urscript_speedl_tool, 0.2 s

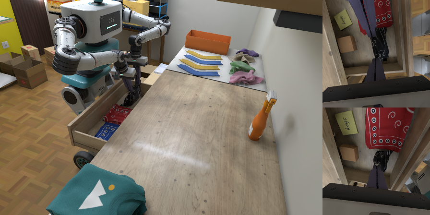R -127 647 1063, 22 92 32, -94 11 33, 3. L -93 650 1160, 9 99 -11, -94 12 33, 3. Base. Camera 1466, 5 58 81, 100 -9 0

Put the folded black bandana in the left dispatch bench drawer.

speedl(in_tool([0.037, -0.063, 0.081, 0.32, 0.00, -0.11]), a=5) # right
rq_move(255) # right
speedl(in_tool([-0.007, -0.063, 0.088, 0.29, 0.00, 0.02]), a=5) # left
rq_move(255) # left
set_base([0.000, 0.000, 0.00])
